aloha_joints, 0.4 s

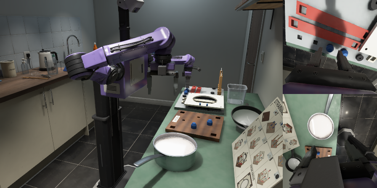R joints 154 72 50 113 67 131 -117, 410 -345 303, 0 0 -100, -96 -29 0, 94. L joints 121 117 61 117 -64 -116 -124, 321 527 76, 0 0 -100, 24 -97 0, 48. Torso joints 766. Base. Camera 684 -1131 578, -40 86 -32, 91 42 -2
[2.107, 2.037, 1.056, 2.038, -1.114, -2.024, -2.170, 0.51, 2.687, 1.262, 0.867, 1.965, 1.161, 2.279, -2.049, 1.00, 0.766, 0.000, 0.000, 0.000]

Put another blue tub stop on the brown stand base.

[2.121, 2.043, 0.956, 2.016, -1.220, -1.911, -2.234, 0.51, 2.688, 1.261, 0.867, 1.965, 1.161, 2.279, -2.049, 1.00, 0.766, 0.000, 0.000, 0.000]
